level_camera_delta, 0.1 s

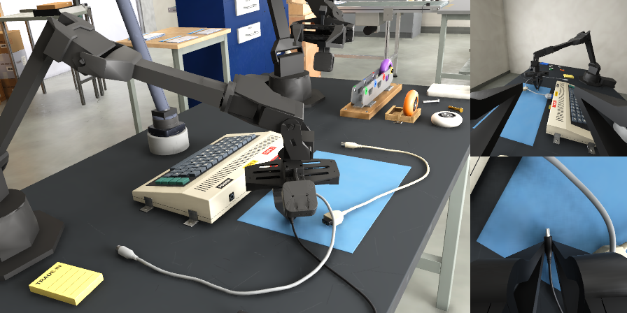R 64 430 702, 0 97 24, 100 0 2, 9. L 157 206 1056, -39 13 -91, -92 -5 39, 66. Camera 442, -3 41 91, 100 8 0

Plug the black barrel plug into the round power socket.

R498500500500497500491 L500500500500500500500
